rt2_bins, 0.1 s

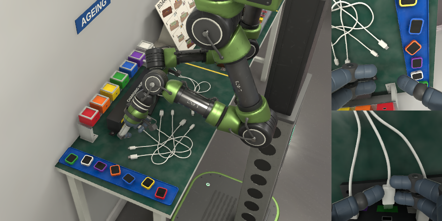R 394 -97 34, 0 -4 -100, -13 99 -4, 8, tips 0 -12 128, 12 12 131, -12 16 131. L 315 286 173, 19 -6 -98, 29 96 0, 25, tips 0 22 130, 12 -21 131, -12 -21 131. Base. Camera -217 1102 1292, 31 -62 -72, -90 -44 0

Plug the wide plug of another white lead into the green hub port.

0 131 128 128 136 128 128 255 128 128 128 128 128 128 128 128 128 128 128 128 128 128 128 204 128 128 128 128 128 128 128 128 128 128 128 128
